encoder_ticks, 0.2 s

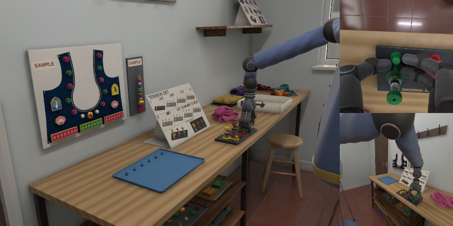R joints 103 69 -125 94 -67 3 22, 681 -638 31, 0 1 -100, -3 100 1, 19, tips 0 -22 160, 15 20 160, -15 20 160. Torso joints 726. Camera 3 915 581, 61 -75 -26, -78 -62 -4
3216,2831,627,3115,1290,2081,2303,19,0,-22,160,15,20,160,-15,20,160,726

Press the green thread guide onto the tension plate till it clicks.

3208,2829,627,3113,1299,2078,2303,19,0,-21,159,15,20,160,-15,20,160,726
